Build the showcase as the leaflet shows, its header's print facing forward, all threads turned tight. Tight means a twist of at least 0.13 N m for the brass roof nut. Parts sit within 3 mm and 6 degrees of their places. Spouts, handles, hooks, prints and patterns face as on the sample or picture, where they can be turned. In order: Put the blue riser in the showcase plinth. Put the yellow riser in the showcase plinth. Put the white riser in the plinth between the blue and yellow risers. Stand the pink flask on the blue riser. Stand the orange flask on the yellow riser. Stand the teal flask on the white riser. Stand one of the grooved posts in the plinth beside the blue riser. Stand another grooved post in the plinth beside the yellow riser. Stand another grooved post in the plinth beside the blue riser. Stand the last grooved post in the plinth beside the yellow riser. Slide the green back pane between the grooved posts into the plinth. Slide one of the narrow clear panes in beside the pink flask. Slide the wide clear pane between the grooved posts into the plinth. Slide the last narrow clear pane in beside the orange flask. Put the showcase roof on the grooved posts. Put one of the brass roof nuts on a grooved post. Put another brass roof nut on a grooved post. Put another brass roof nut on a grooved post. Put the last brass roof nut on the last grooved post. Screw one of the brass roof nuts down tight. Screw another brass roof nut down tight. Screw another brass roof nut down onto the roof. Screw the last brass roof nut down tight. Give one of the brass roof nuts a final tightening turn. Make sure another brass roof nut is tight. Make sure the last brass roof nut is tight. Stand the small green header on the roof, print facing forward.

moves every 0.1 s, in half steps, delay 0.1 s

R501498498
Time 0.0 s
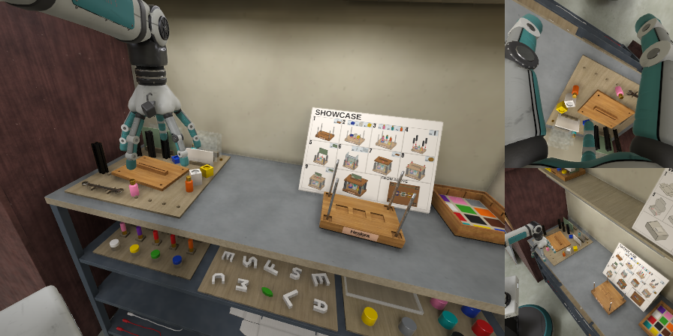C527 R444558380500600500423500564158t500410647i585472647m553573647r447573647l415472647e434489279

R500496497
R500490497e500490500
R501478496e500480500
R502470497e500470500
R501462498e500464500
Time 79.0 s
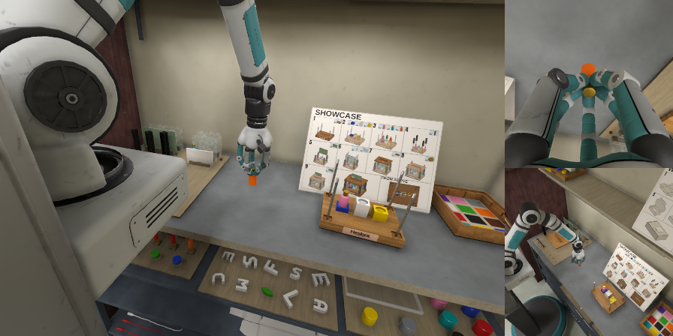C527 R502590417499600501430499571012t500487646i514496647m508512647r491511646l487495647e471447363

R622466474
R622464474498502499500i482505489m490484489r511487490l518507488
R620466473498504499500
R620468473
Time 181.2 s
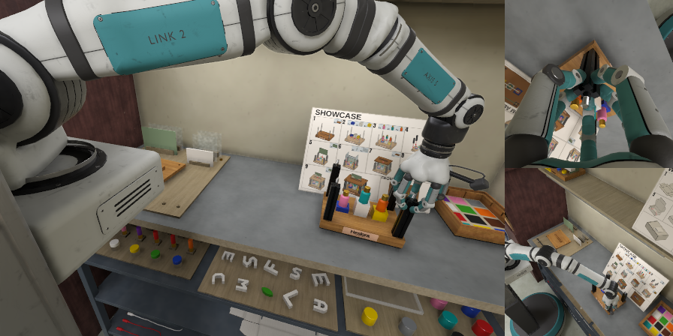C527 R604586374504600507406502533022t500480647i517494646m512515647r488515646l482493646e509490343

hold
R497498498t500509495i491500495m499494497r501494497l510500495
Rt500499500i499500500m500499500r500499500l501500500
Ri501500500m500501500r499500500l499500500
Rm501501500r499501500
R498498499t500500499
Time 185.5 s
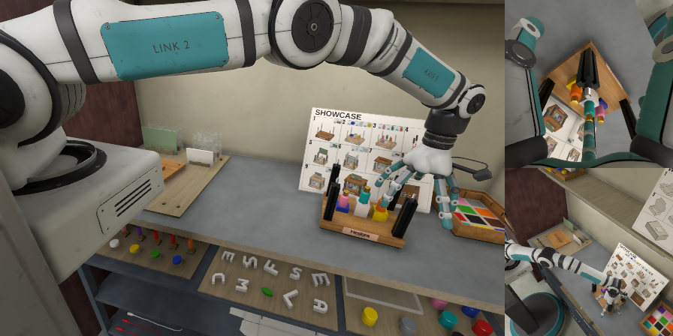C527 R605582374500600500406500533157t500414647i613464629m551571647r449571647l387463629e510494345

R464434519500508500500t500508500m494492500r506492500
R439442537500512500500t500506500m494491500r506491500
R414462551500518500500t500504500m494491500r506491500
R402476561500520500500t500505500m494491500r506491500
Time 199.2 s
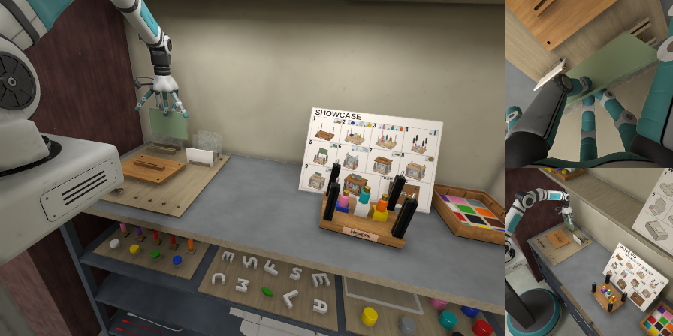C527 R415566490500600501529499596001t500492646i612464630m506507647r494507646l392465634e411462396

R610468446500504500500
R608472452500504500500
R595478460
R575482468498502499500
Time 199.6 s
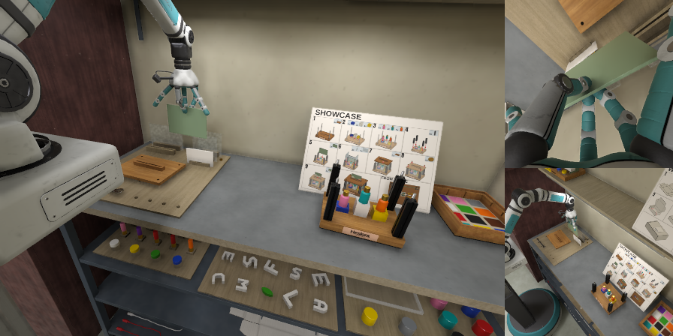C527 R438559479500600501532499595001t500492646i612464630m506507647r494507646l392465634e420453387

R551486477
R532492486
R515496493
hold
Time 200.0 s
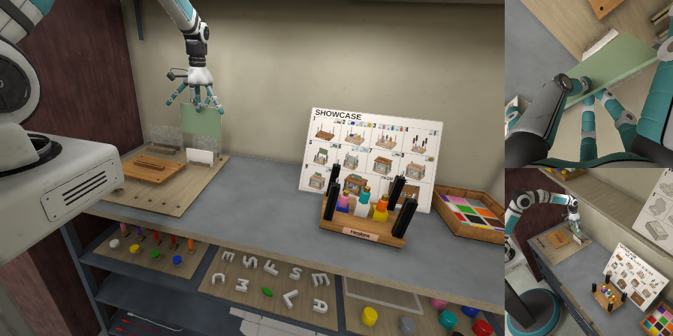C527 R450556474500600500532500595001t500492646i612464630m506507647r494507646l392465634e425451384

hold
hold
hold
hold
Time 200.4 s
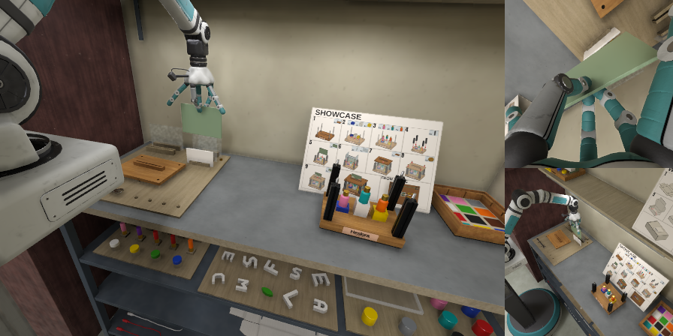C527 R451556474501600500533500595001t500492646i612464630m506507647r494507646l392465634e425451384

hold
R500498497
hold
R501498498
hold
B500497500
B500487500
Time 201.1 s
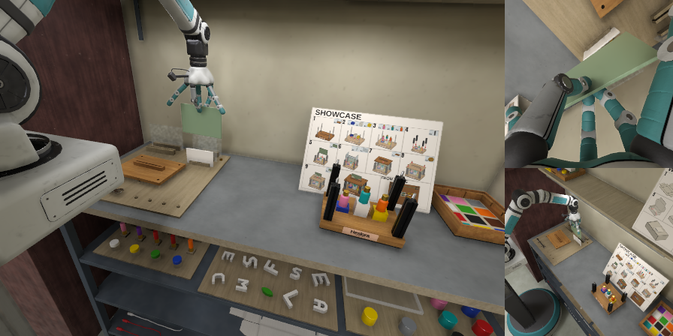C527 R451556474501600500533500595001t500492646i612464630m506507647r494507646l392465634e425451384

B500473500
R509498494 B500460500
B499450500
B499443500
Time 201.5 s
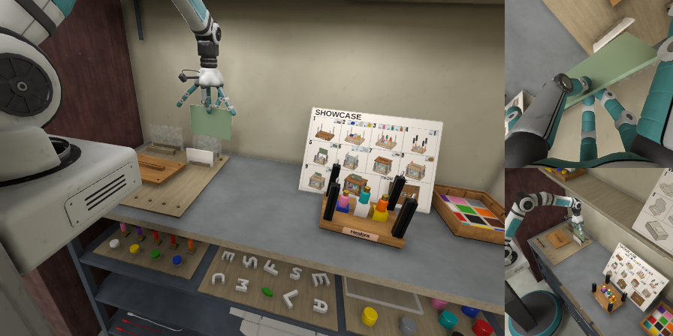C527 R463557471501600500533500595001t500492646i612464630m506507647r494507646l392465634e435451382

B499439500
B500439500
B500443500
B499450500
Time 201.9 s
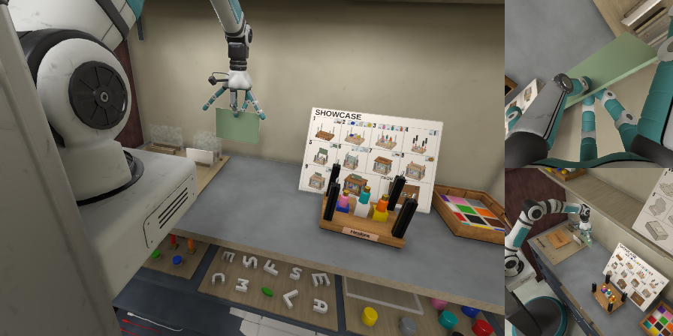C527 R489556464500600500533500595001t500492646i612464630m506507647r494507646l392465634e460451375

B499460499
B500472499
B500486500
hold
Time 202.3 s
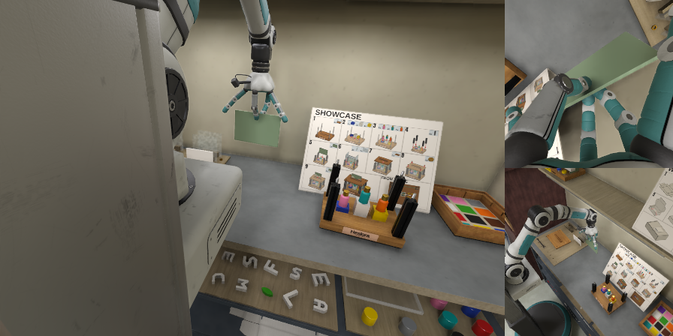C527 R504556460500600500533500594001t500492646i612464630m506507647r494507646l392465634e478451370

hold
hold
hold
hold
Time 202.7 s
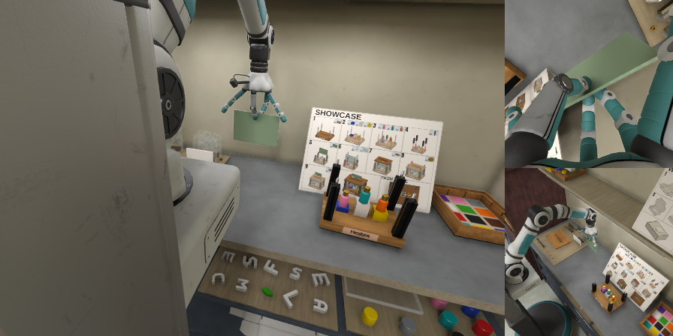C527 R503556460501600500533500595001t500492646i612464630m506507647r494507646l392465634e478451370

hold
hold
hold
R510496493
R525492486
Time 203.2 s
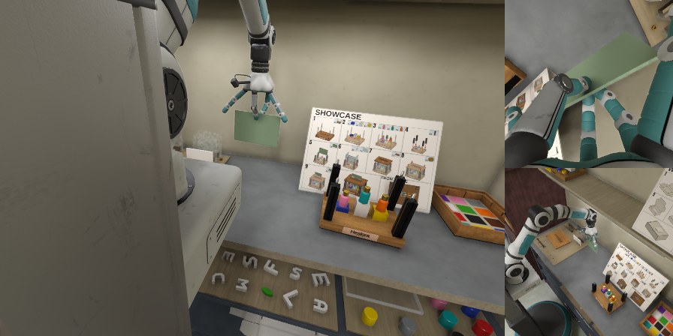C527 R504557460500600500533500595001t500492646i612464630m506507647r494507646l392465634e479451370

R545488475
R563484467
R587480457
R603476449
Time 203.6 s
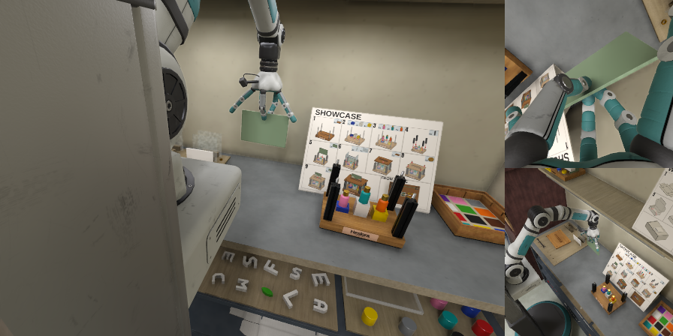C527 R513555455500600500533500595001t500492646i612464630m506507647r494507646l392465634e482450367

R611476442
R612474440
R612476440
R612478440
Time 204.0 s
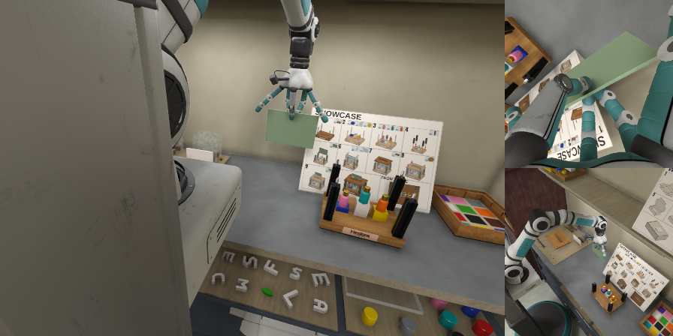C527 R536550444500600500533500595001t500492646i612464630m506507647r494507646l392465634e490448361

R610480439498500499500
R609482438
R610484439
R610486439
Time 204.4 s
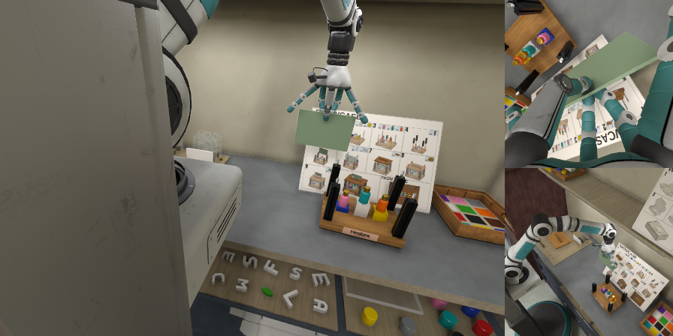C527 R558546433500600500532500595001t500492646i612464630m506507647r494507646l392465634e500449356

R609488438
R604490441
R585502450
R564512462
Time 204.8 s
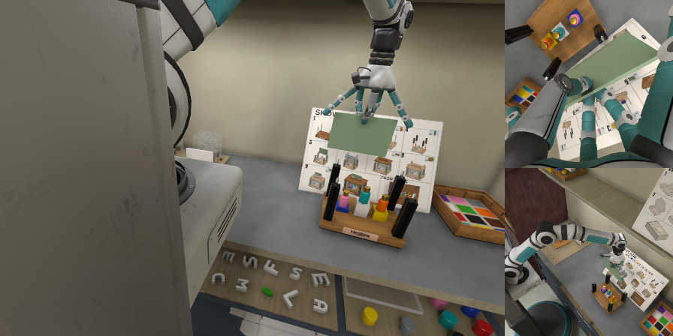C527 R585544419500600500532500595001t500492646i612464630m506507647r494507646l392465634e511455353

R532520479
R507520493
R497512498
hold
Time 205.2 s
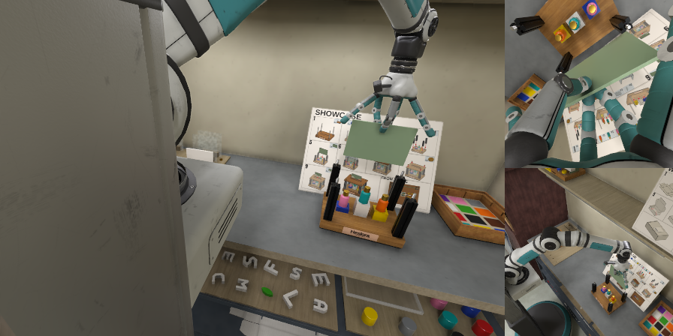C527 R594548414500600500532500595001t500492646i612464630m506507647r494507646l392465634e516459353

hold
hold
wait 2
R496496499
R494496501
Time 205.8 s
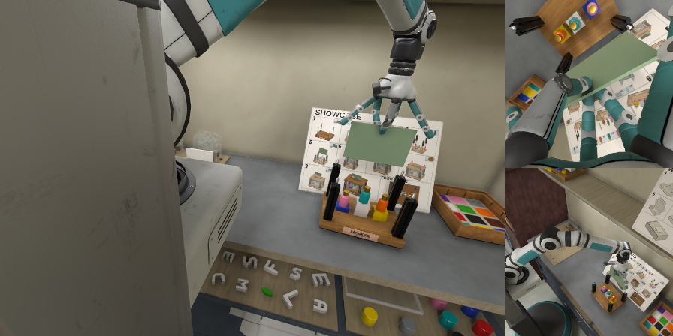C527 R594549414501600500533500595001t500492646i612464630m506507647r494507646l392465634e516459353

hold
hold
hold
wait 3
R497508498502500501500
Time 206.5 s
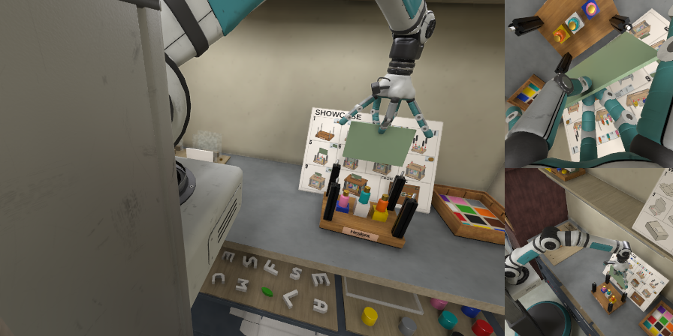C527 R594549414501600500533500595001t500492646i612464630m506507647r494507646l392465634e516459353

R498520496
R498528496503500502500
R498528496
R498522496502500501500
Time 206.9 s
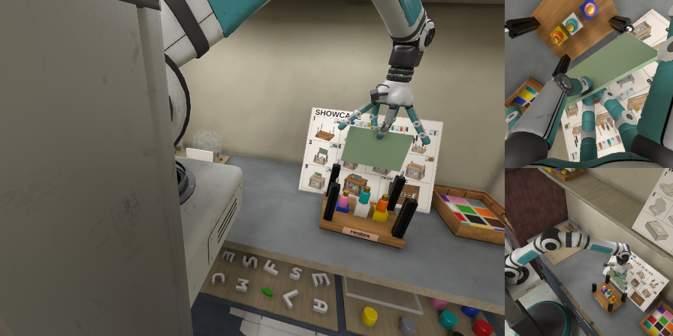C527 R594554414499600501533499595001t500492646i612464630m506507647r494507646l392465634e517460353

R497514498
R498508499
R498506499
R498502499
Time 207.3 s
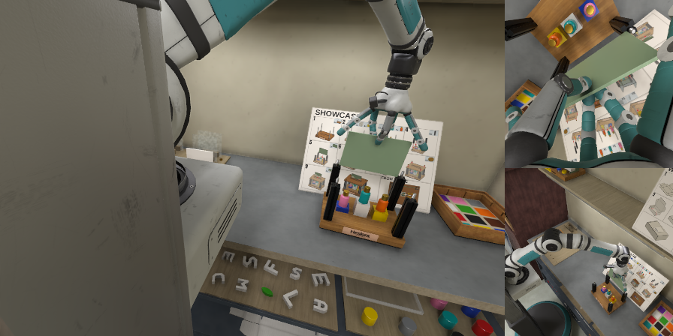C527 R594557414499600502533499595001t500492646i612464630m506507647r494507646l392465634e518461353

R500500497
R500502497
R498504499
R496504499500500497500
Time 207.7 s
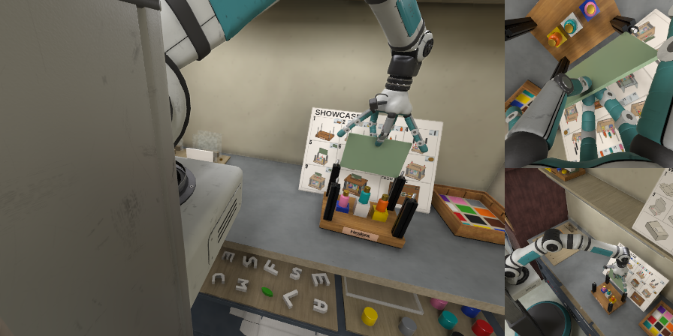C527 R594558413499600502533499595001t500492646i612464630m506507647r494507646l392465634e518462353

R496502499
hold
hold
R497510498498500499500
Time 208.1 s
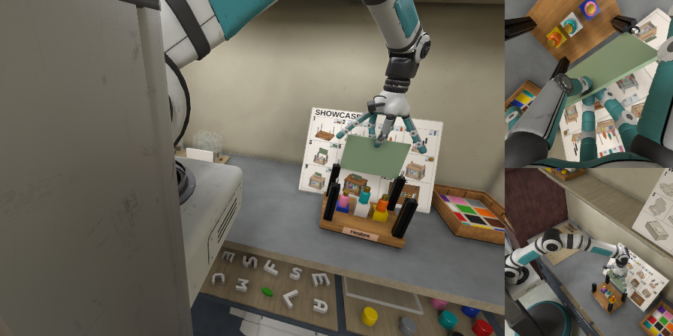C527 R594559414500600501533499595001t500492646i612464630m506507647r494507646l392465634e518462354

R496526499
R496546499
R497560498501500498500
R497568498
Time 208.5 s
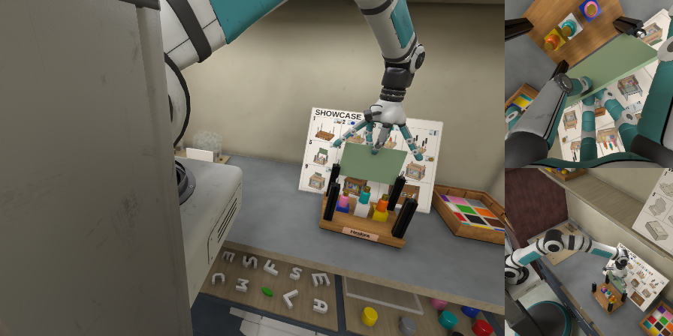C527 R593567414500600501532499595001t500492646i612464630m506507647r494507646l392465634e519464355

R497568498
R498560499
R498550499
R498534499
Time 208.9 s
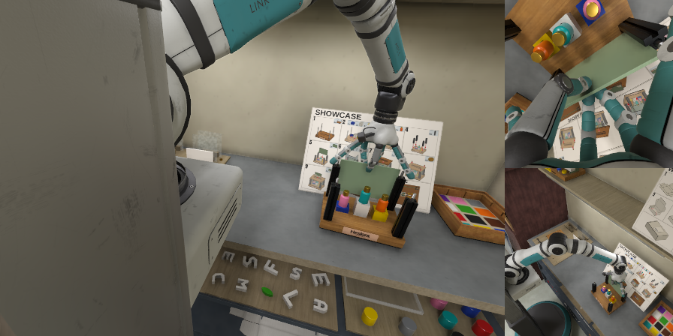C527 R593582414501600501532499595001t500492646i612464630m506507647r494507646l392465634e522470357

R497518498
R497508498
R497506498
R498502499
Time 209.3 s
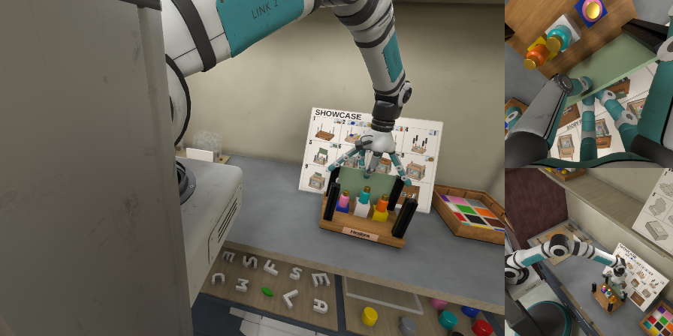C527 R593586414501600501532499595001t500492646i612464630m506507647r494507646l392465634e523472358

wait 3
Rt500513492m492489492r507490493l498499498
Rt500499500m501500500r499500500l499500500
hold
Rm501500500r499500500
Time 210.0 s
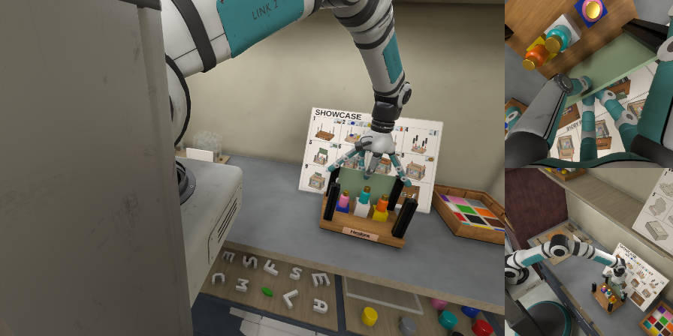C527 R593587414501600501532499595003t500491646i612464630m506508647r494508647l391464633e523473358

Rt500500499m501500499r499500499l500500501
Rt500500499m501501499r499501499l502500502
Rt500496499m502504499r498504499l500500501
Rt500494500m503505499r497505500l498499498
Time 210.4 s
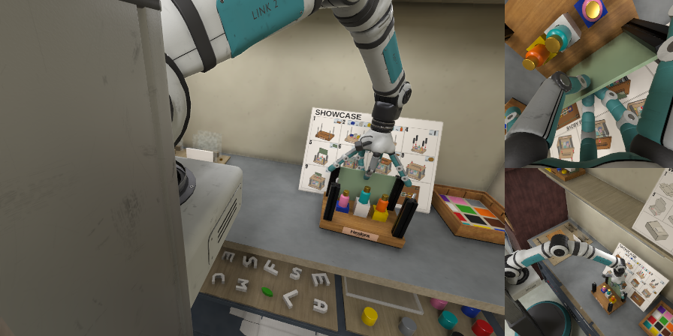C527 R593587414501600501532499595006t500489646i612464630m508509647r492509646l392465633e523473358

Rm502504500r498504501l496499496
Rr499502501
Ri501499499
Rr501500500l497499498
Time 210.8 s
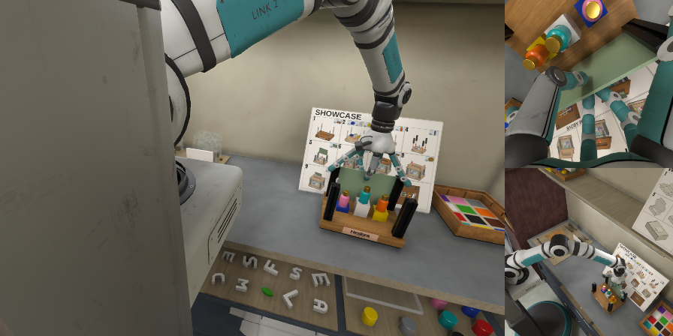C527 R593587414501600501532499595017t500484646i612464630m510513646r490513647l392465634e523473358

Rl495498495
Rl496499496
Rl497499497
R498492499
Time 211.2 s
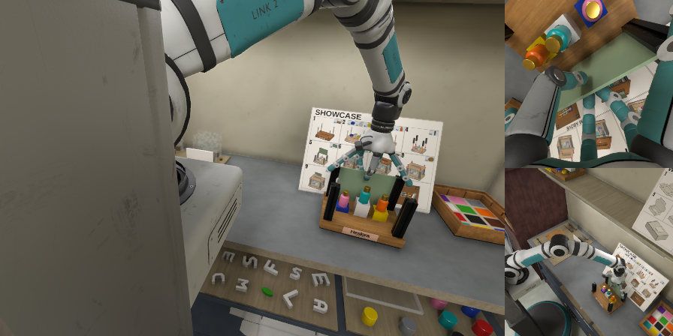C527 R593587414501600501532499595017t500483646i613463629m510513646r491513647l390464631e523473358

R498480499
R489462505
R476444517
R456438537500498500500
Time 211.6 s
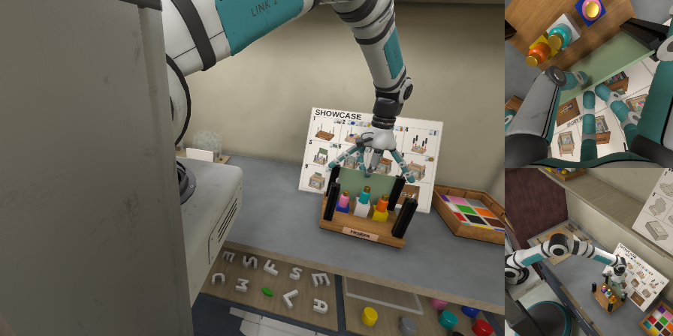C527 R593583414501600501532499595016t500483646i613463629m510513646r491513647l388463629e522470358

R434444558
R420454571
R415462574499498502500
R413468573
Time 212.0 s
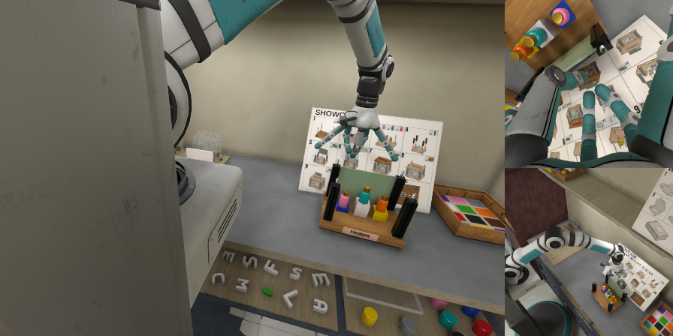C527 R580571426501600501532498595016t500483646i613463629m510513646r491513647l388463629e514464361

R413470573
R409476568500498500500
R408486567
R411494562499498502500
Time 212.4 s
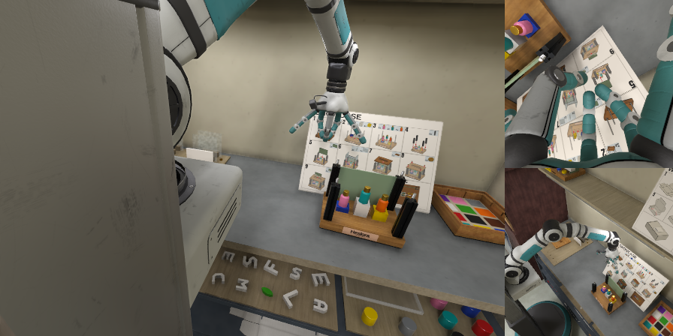C527 R561565442501600500530499595016t500483646i613463629m510513646r491513647l388463629e504461367

R417498554
R435500539502498501500
R457500526
R479498512
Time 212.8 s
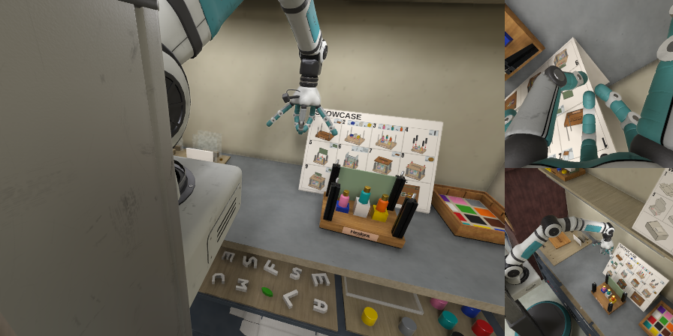C527 R543565454501600500529500596016t500483646i613463629m510513646r491513647l388463629e497462372

hold
hold
hold
R500498497
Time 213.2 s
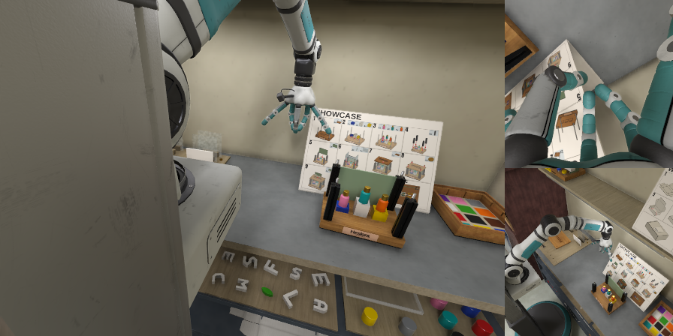C527 R540565456500600500529500596016t500483646i613463629m510513646r491513647l388463629e496462373

hold
R500498497
R502500497
hold
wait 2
